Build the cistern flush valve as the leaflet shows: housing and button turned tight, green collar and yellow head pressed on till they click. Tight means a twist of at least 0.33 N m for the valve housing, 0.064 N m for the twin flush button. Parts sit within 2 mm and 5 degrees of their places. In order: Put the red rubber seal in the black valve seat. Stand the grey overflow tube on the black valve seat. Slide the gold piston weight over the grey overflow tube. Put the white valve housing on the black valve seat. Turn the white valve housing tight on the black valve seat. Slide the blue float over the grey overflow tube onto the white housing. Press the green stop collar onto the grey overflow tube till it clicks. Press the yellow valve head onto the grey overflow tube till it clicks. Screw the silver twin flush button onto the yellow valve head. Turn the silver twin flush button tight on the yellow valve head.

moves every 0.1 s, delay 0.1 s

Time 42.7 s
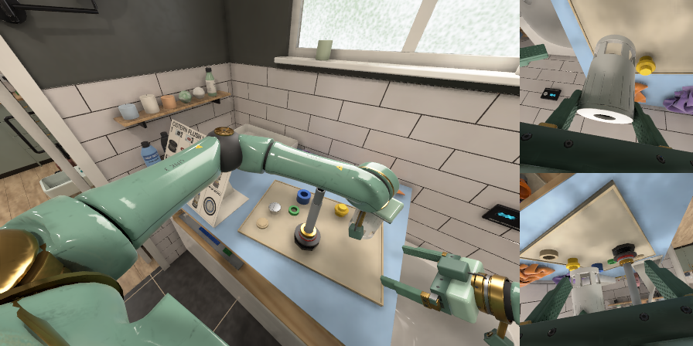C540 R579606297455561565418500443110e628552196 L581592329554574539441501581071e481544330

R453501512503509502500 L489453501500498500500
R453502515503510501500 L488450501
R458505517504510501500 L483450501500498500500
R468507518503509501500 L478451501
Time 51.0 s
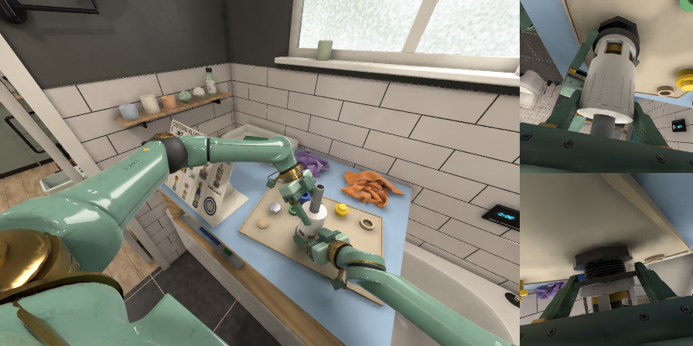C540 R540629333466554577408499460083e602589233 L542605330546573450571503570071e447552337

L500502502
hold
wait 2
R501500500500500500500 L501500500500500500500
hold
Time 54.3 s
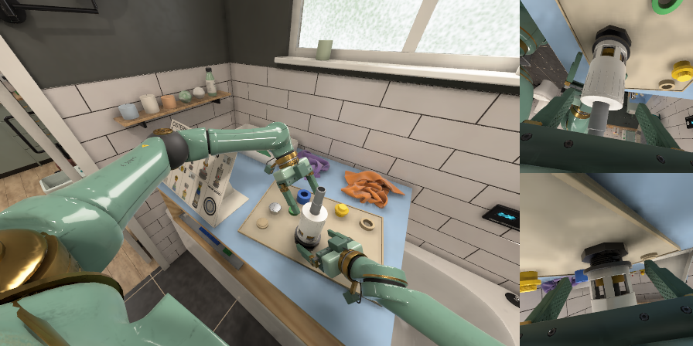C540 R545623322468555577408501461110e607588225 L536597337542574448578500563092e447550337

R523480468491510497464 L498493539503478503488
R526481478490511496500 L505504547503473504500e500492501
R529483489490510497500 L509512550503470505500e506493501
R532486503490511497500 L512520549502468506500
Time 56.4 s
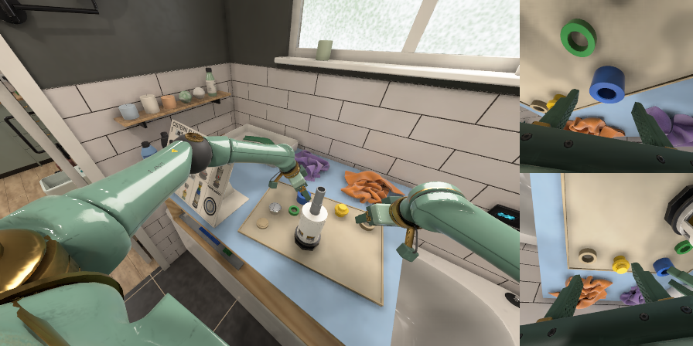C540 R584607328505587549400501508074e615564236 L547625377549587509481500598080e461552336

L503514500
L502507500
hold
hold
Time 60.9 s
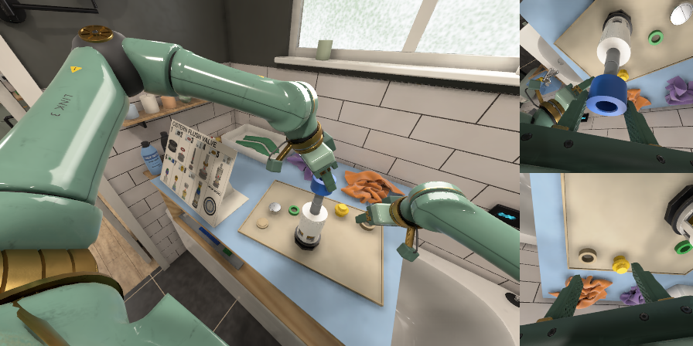C540 R584606328505587550400501508074e615564236 L541571332549587510480500598054e443507331

L500527500
L499529500
L499526500
L499527500
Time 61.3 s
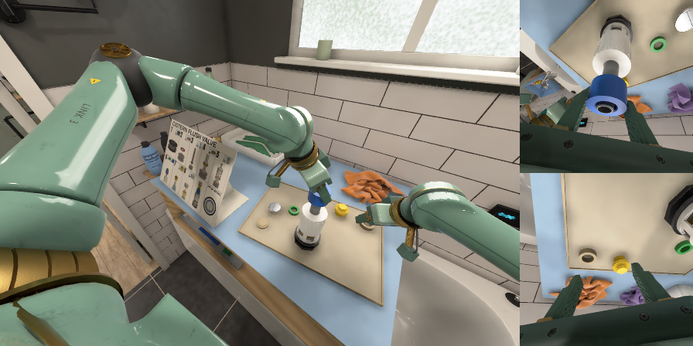C540 R584606328505587549400501508074e615564236 L541582332549587510480500598054e445512333

L500527500e506511504
L500521500
L499513500
L499506500
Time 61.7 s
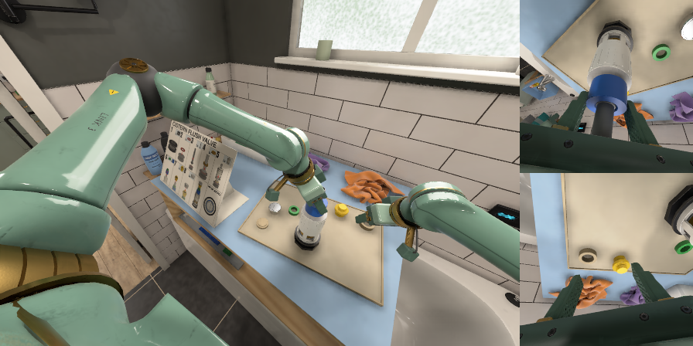C540 R584606328505587550400501508074e615564236 L541592332549587510480500598054e447517334

hold
hold
L500500500500500500522
hold
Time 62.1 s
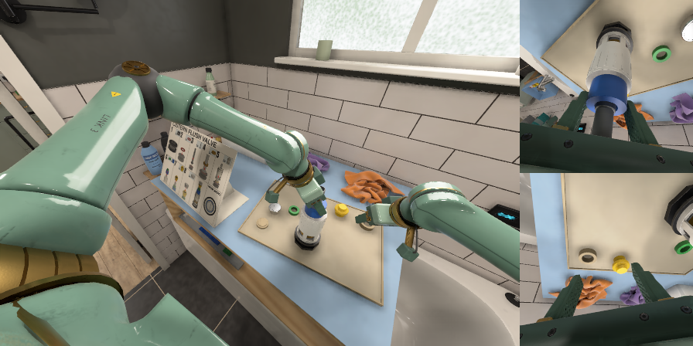C540 R584606328505587550400501508074e615564236 L541593332549586510481500598056e447518335

hold
hold
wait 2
L488491497
L476483495
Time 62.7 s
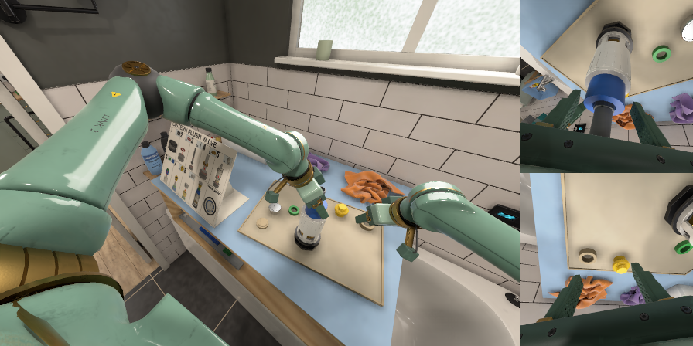C540 R584606328505587550400501508074e615564236 L541593332549587510481500598076e447518335

L472481494
L473486497500500501500
L476497505
R501500500 L479509514500500501490
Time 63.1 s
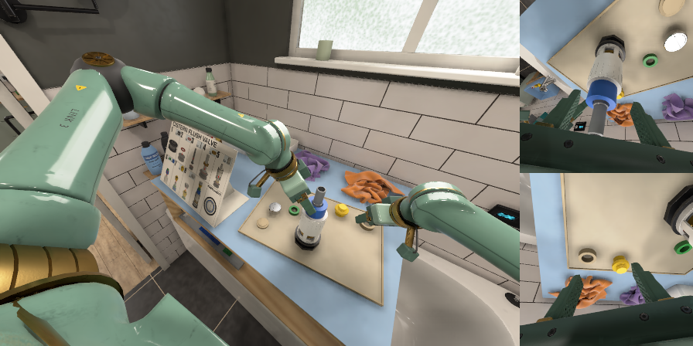C540 R585606328505587550400501508074e615564237 L530586331549587510480500598076e436515333

L480523524
L480532531500500501500
L483537534
L488539535500499501500e498520504
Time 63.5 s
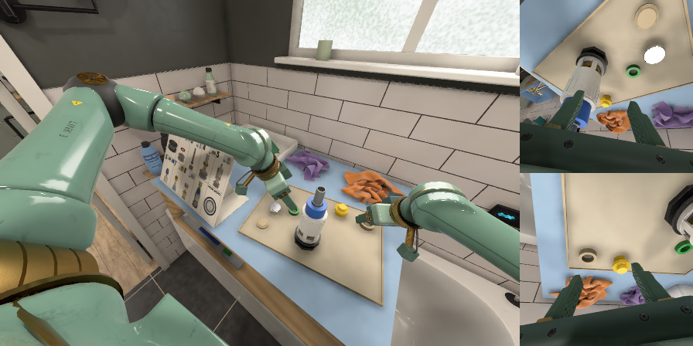C540 R585606328505587550400501508074e615564236 L522597342548587509481500598066e428522333

L498538534500499501500
L508536532
L522533526
L532529520500500501500
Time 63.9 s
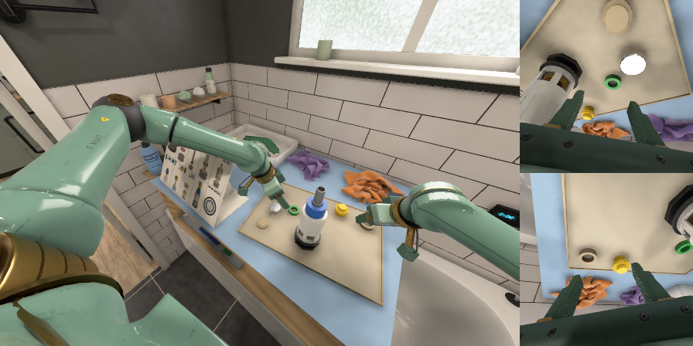C540 R585606328505587550400501508074e615564236 L522613356547588509480501598066e431531336

L530528513
L522526508
L511516504501499500500
hold
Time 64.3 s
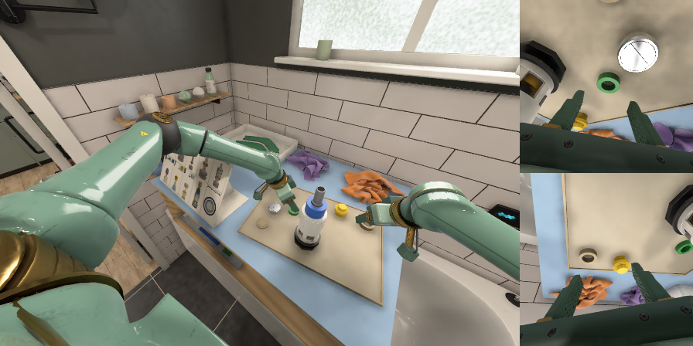C540 R585606328505587549400501508074e615564236 L532625361545589508481501598066e445541338

L502499499
L501499499
hold
hold
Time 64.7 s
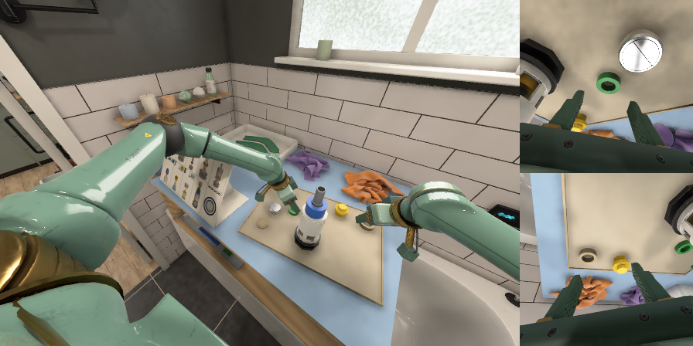C540 R585606328505587550400501508074e615564236 L533625361545589509480500598066e447541338

L502508500
L504518501500500499500
L505522501
L504518501
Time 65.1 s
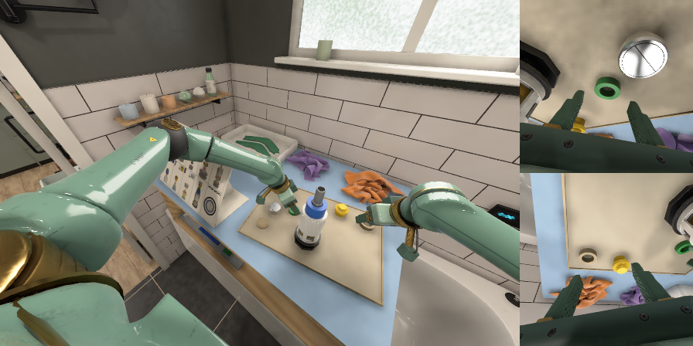C540 R585606328505587550400501508074e615564236 L534630361546588509480501598066e449544338

L503512501
L501506500
hold
hold
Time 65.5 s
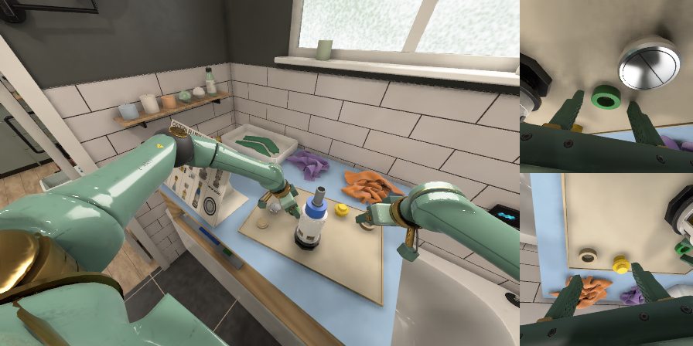C540 R585606328505587550400501508074e615564236 L536635361546588509480500598066e451548337

L500500500
L500500500500500500460e503496500
L500500499500500500460e503496500
L500499500501500500460e501499500
L500500500500500500490
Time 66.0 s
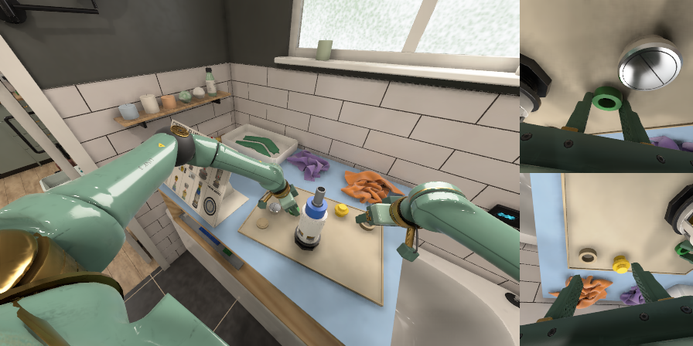C540 R585607328505587550400501508074e615564236 L536635362546588509480500598040e452548337

L500499500500500500490
L500499499500500500490
hold
hold
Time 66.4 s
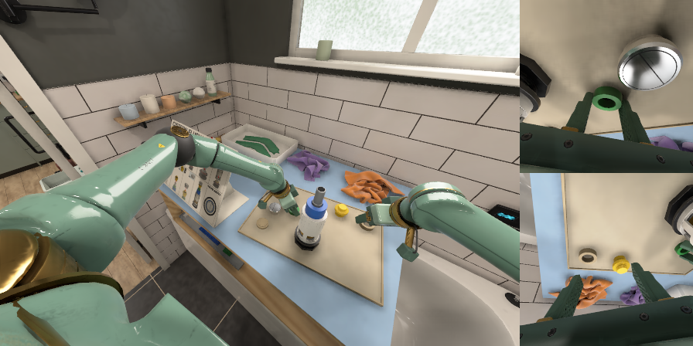C540 R585607328505587550400501508074e615564236 L536635361546588509480500598040e452548337

hold
L499500500
hold
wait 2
L500490499
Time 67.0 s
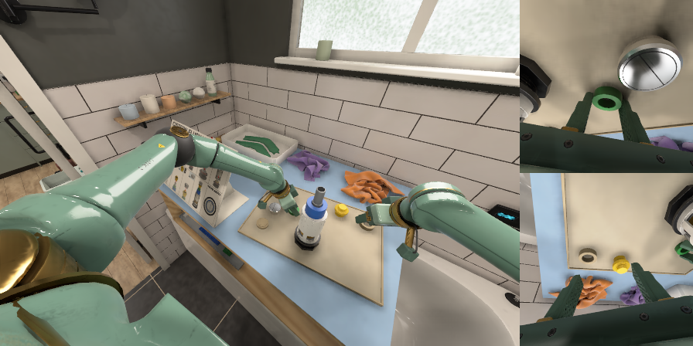C540 R585607328505587550400501508074e615564236 L536635362546588509480500598040e452548337

L500480499
L500466498
L501455496
L501448494e491467500
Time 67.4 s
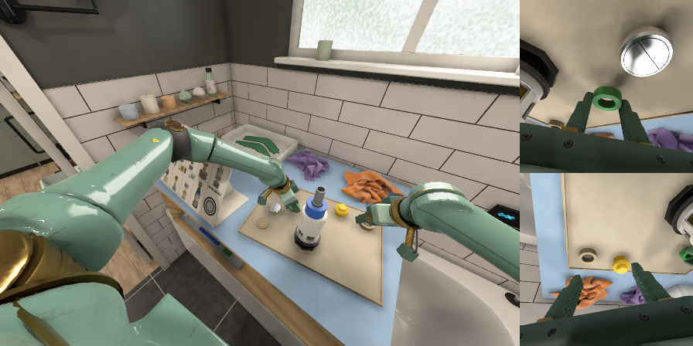C540 R585607328505587550400501508074e615564236 L536628361546588510480500598040e449543338

L502446492e491464498
L502446492
L502445491
L502446489
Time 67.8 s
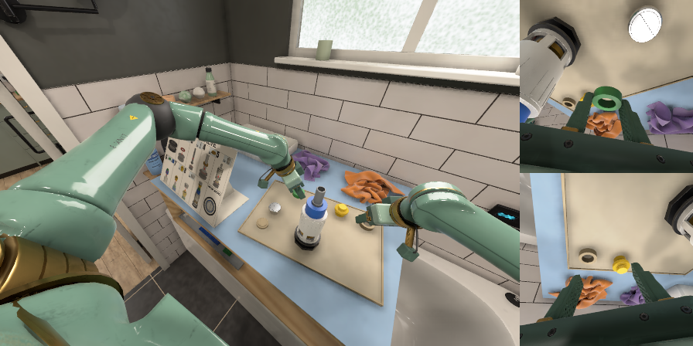C540 R585607328505587550400501508074e615564236 L536605359546588510480500598040e445529337

L502446487
L503448482e497470492
L505451476e498468490
L507458467500501501500
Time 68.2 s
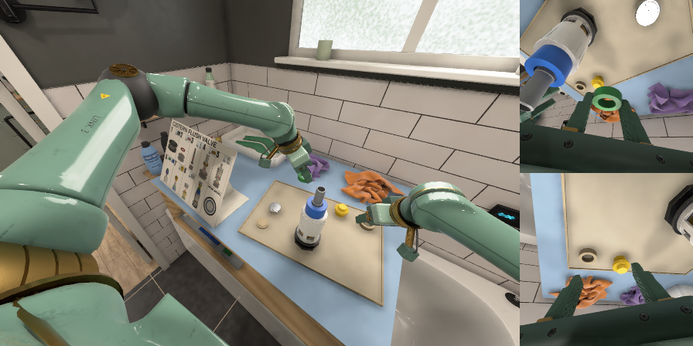C540 R585606328505587550400501508074e615564236 L537583353547588510479500598040e442518334

L509467461
L509480461
L507493466
L505504476
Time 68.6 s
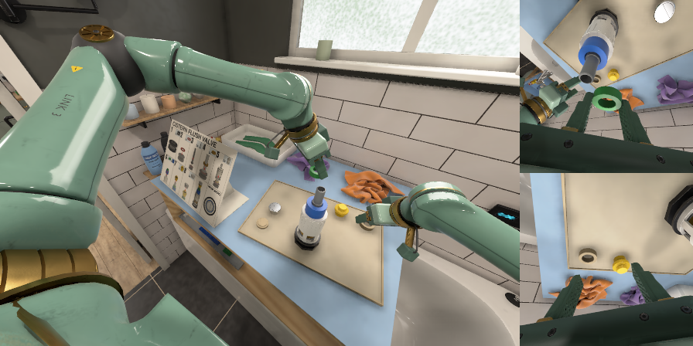C540 R585606328505587550400501508074e615564236 L540569339546588510480499598040e444506330

L503509487
L501508495
hold
L499500499
